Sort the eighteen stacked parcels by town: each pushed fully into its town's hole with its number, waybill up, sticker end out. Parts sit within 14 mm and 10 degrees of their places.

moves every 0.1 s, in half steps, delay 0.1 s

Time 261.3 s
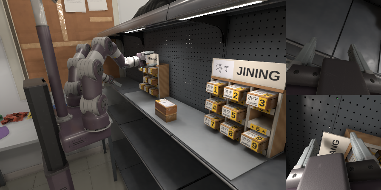C518 R523533537596499527513588455078e450504462 L437596626565559548561497421078e393509554

R535570397472560523500
R525574400471558529500
R514578406469554534500
R505582412470552540500
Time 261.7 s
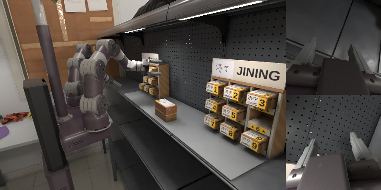C518 R530548517597519483475575439078e455508468 L437596626565559548561497421078e393509554

R494584418473548543500
R482584422474546549500
R474580429475542553500
R466580435477540557500
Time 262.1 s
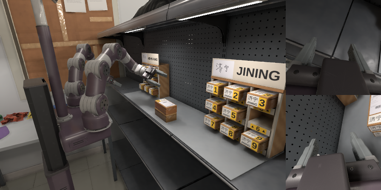C518 R528566500575541447433547442078e461514474 L437596626565559548561497421078e393509554

R461574438481536556500
R461564442483532552500
R470544446486524537500
R482524454490514522500
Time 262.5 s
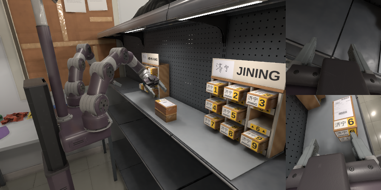C518 R521581488541553426410509457078e469519477 L437596626565559548561497421078e393509554

R489510469494508511500
hold
hold
hold
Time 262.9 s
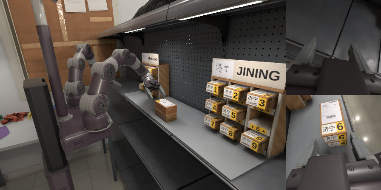C518 R519584483533553422408501461078e470520477 L437596626565559548561497421078e393509554

R502504487500500500513
R504512475500502500500
R508518466
R514522461
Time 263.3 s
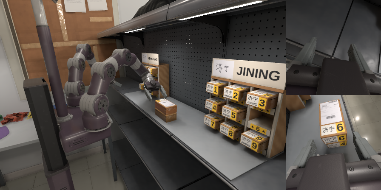C518 R520586480532553422407501462091e471519475 L437596626565559548561497421078e393509554

R514522461
R512520465
R509516472
R505510481
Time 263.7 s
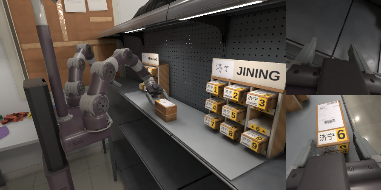C518 R523590473532553422407501462091e473519473 L437596626565559548561497421078e393509554

R502504489
hold
R499498496
hold
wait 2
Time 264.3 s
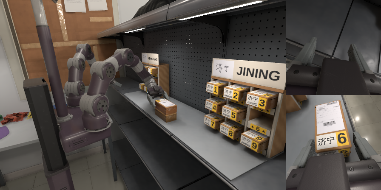C518 R524591471532553422407501462091e473519472 L437596626565559548561497421078e393509554

hold
R501498496
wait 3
R498500498500500500479
hold
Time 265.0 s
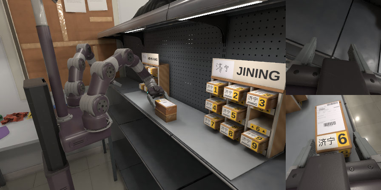C518 R524591471532553422407501462086e473519472 L437596626565559548561497421078e393509554

R499498496
hold
hold
hold
R500476498 L513496481505512505513
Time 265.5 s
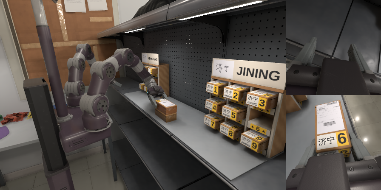C518 R524591471532553422407500462073e473519472 L437596626565559548561497421078e393509554

R503452493502500498500 L530496462512524510500
R522432476501496484500 L554494436523542516500
R542422452497492470500 L572492412532558521500
R557414431493486459500 L583490394538570522500
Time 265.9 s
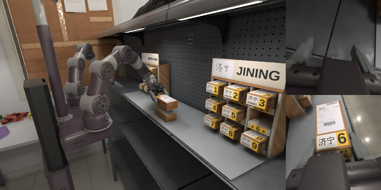C518 R527581468538551423409508460073e471512466 L446596617569560540541513410091e397507550

R565408416489480451500 L586490386542578521500
R566408413487476449500 L583490384544580517500
R566404413487470449500 L582488378547584514500
R563406416489466451500 L578488379548584510500
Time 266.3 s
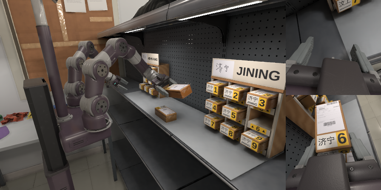C518 R541561451564527428424535446073e466503451 L464594593576562518484545412091e403504542

R557406419492464453500 L574488379550586506500
R550410424492464457500 L568490379551588501500
R542416428493462463500e473474440 L564492379552588497500
R534428429493464469500e483466446 L559492382552588493500e529504471
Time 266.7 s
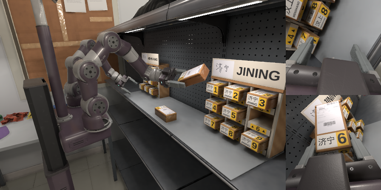C518 R554541434585498447455551427073e459497436 L480592567577563492439569461091e410502535

R526440430492466477500e488470455 L553492387549586489500e527510469
R520454426491468483500e487478460 L552494389548586486500
R513466421492472491500 L548492390549586479500
R510482417491474497500 L544492393548586475500
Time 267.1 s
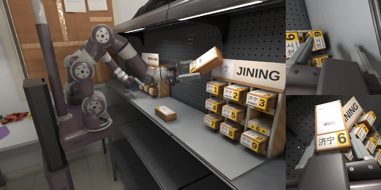C518 R560529419594482471484551416073e456492427 L492591543569565469442576530091e417504529

R510494417490476504500 L543490397546586472500
R515506420487474508500 L543490399545586468500
R520516426484474513500 L542492403544584464500
R520528429483474517500 L542494405542584460500
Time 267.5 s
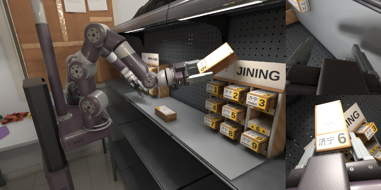C518 R564529402598484492499543410073e458493419 L502590521557566451494563578091e424507523

R516538426479474522500 L542492405541586458500
R504546416480476526500 L544494405539586455500
R490552406482480527500 L545496407534582451500
R479564402481484530500 L543502407530578452500
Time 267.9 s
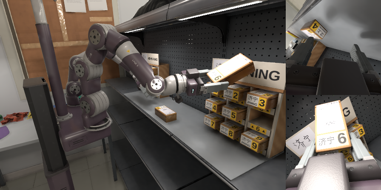C518 R567538384599502511510530405073e465496406 L512589500543567439560529574091e434512518

R473576405478484534500 L540508412523568457500
R479598426473476541500 L526516430514548473500
R494618452467470544500 L511522449506528487500
R521612482466466536500 L503514473501512496500
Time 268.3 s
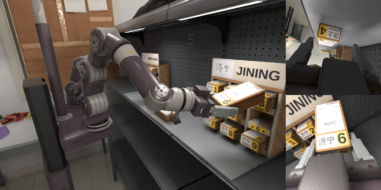C518 R563558365591532524520517403073e471503391 L519592483531567433590501543091e443519512

R546586508468466526500
R553550525476472512500
R544516531486482502500
R524498522
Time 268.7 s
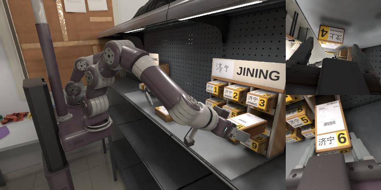C518 R573575366578553534539502408073e482511387 L520594481530567432592500540091e443520512

hold
hold
hold
R498496502500498498500
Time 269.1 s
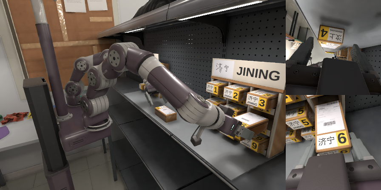C518 R575575368577553535541501409073e483512387 L520593481530567432592500540091e443520512

hold
L496498503
L495500505
hold
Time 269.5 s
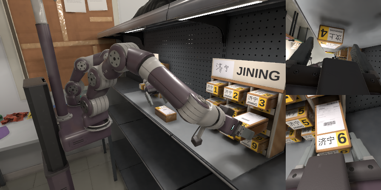C518 R576575368577552536542500409073e483512387 L520594481530567432592500540091e443520512

hold
hold
R507496503500500498500
R517494505
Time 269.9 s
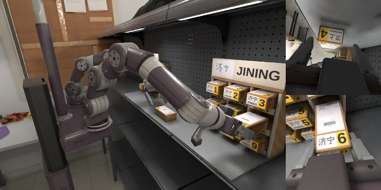C518 R576575368577552536542500409073e484512387 L520594482530567432592500540091e443520512

R524494510
R529496513
R536498518
R542498521
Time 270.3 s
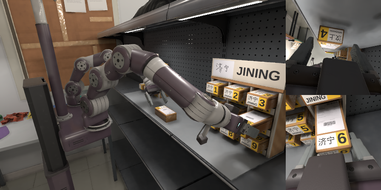C518 R582574371578552536542500409073e488515388 L520594482530567432592500540091e443520512

R549496524
R551496524
R544498521
R536500518
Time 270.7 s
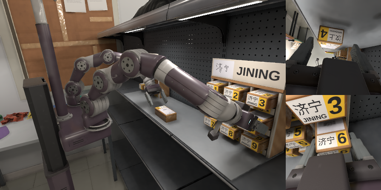C518 R593574376577552536542500409073e494519390 L520594482530567432592500540091e443520512

R522502512
R514500508
R505498503
hold
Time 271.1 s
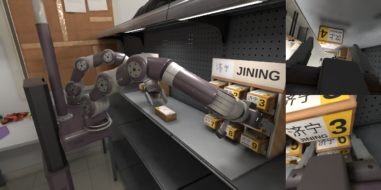C518 R599575378578552535542499409073e497522390 L520594482530567432592500540091e443520512

L498498500
hold
R498498500500500500512
hold
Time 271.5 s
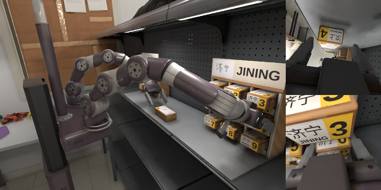C518 R599575378578552535542499409085e497522390 L520594482530567432592500540091e443520512

hold
hold
hold
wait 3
R492496503
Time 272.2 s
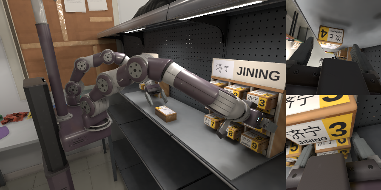C518 R599575378578552536542500409085e497522390 L520594482530567432592500540091e443520512

R493496505
hold
hold
hold
L494508491
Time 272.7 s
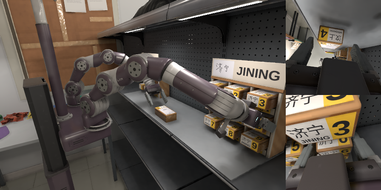C518 R598575379578552536542500409085e497522391 L520594482530567432592500540091e443520512

L493518481
L499524472
L505528469
R496498501 L509528470
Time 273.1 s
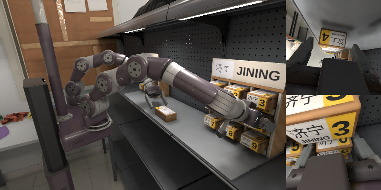C518 R598575379578552536542500409085e497522391 L520598477529567432592500540091e445523510

L510526474
L506520479
L504512485
hold
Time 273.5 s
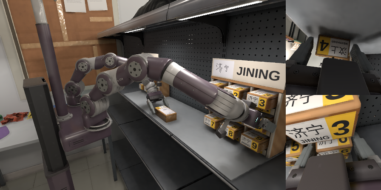C518 R598575379578552536542500409085e497521391 L522604471529567432592500540091e448526507

hold
L496498501
hold
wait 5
L496498501500500498479
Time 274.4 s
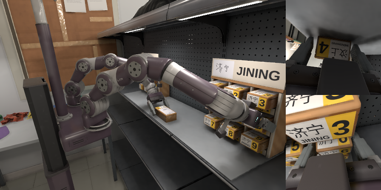C518 R598575379578552536542500409085e497521391 L522604471530567432592500540091e448526507

hold
L496498501500500500500
hold
hold
L498498500500500500496
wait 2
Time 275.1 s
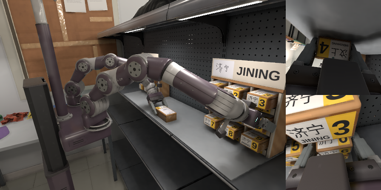C518 R598575379578552536542500409085e497521391 L522604471530567432592500540073e448526507

R476496492 L496476501
R456496483 L497454507500498500500
R446496479 L489438528500488500500
R450498480 L477436555498476500500
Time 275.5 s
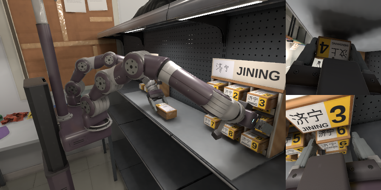C518 R592575375578552535542500409085e492518390 L522597473532567433590500543073e444521508

R468496489 L464448585495460505500
R487496498 L453462606493450509500
L449462614492446510500
L447454613493446505500
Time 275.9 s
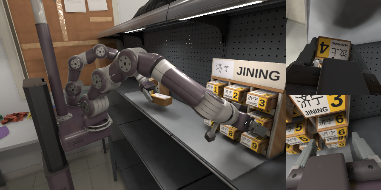C518 R588575374578552536542500409085e490517389 L513587494551566445570506571073e429509513

L443442605496450499500
R496498499 L438430600497454494500
L434422589498458490500
L429420583500460488500
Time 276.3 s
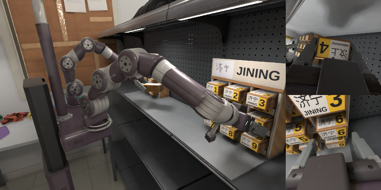C518 R588575374578552536542500409085e491517389 L501573515569562464541507591073e408498513

L423428584502460489500
L420440591503458493500
L421460605504454497500
L427484618502452502500
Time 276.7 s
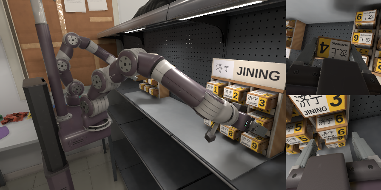C518 R588575374578552536542500409085e491517389 L484560535581558489512503599073e390491506

L432506625503450506500
L437524629501450508500
L443540628500450510500
L453552624498454513500
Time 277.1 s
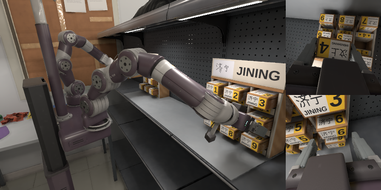C518 R588575374578552536542500409085e491517389 L471564561576563517476503597073e390490507

L478556618498462513500
L504554607500472510500
L529536576503486504500
L540514542506498499500
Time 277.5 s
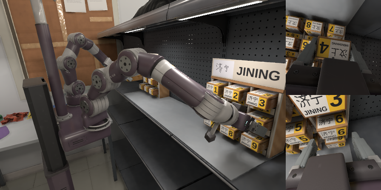C518 R588575374578552536542500409085e491517389 L472575582567568530457501590073e399494521

L527500516504502497500
hold
hold
hold
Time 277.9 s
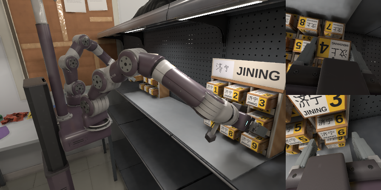C518 R588575374578552536542500409085e491517389 L475575584568567531458500591073e402495523

hold
hold
L498498502
R498498500
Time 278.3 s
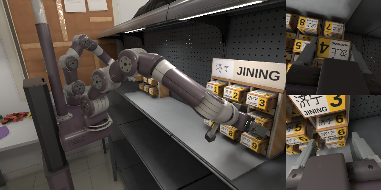C518 R588575374578552536542500409085e491517389 L476576584568567531458500591073e402495523

L496498503
hold
hold
hold
R496496501 L505498505502500500500
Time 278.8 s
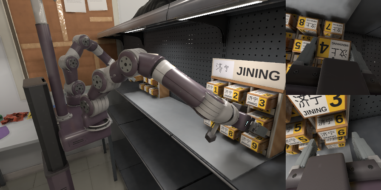C518 R588575374578552536542500409085e491517389 L476576585568567531458500591073e402495523

L514500510
L522500512
L527498516
L536496520502502498500
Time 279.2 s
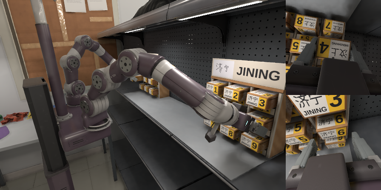C518 R588575374578552536542500409085e491517389 L481576587567567531458500591073e405497526

L543496523
L545494525
L547496526
L543498523
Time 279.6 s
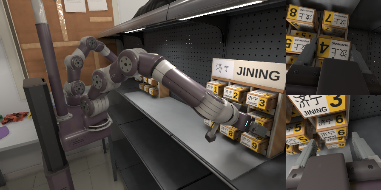C518 R588575374578552536542500409085e491517389 L491576592568567531459499591073e413499532

L534500519
L523498514
L514498510
hold
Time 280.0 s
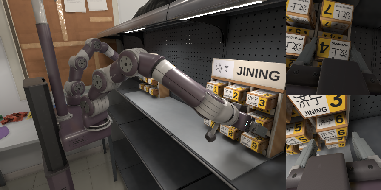C518 R588575374578552536542500409085e491517389 L498577595568567531459499591073e417502535

hold
L498496500
hold
hold
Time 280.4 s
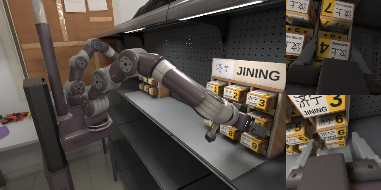C518 R588575374578552536542500409085e491517389 L498577595568567531459499591073e417502535

L496498501
hold
L496498501500500500510
L496498501500500500506
hold
